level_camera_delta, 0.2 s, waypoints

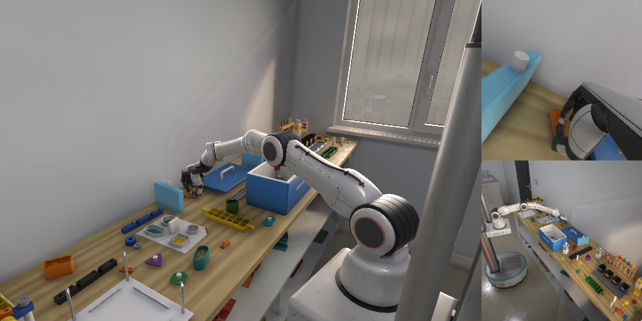R -224 653 1281, -5 100 5, -69 -8 72, 7, tips 25 46 155, 25 87 157, 9 62 105, -14 57 94, -31 56 84. Base. Camera 666, 1 35 94, 100 -2 0

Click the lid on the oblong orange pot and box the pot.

R501500501500500499499t500502500i500499500m500501500r500500500l500500500 B500500500
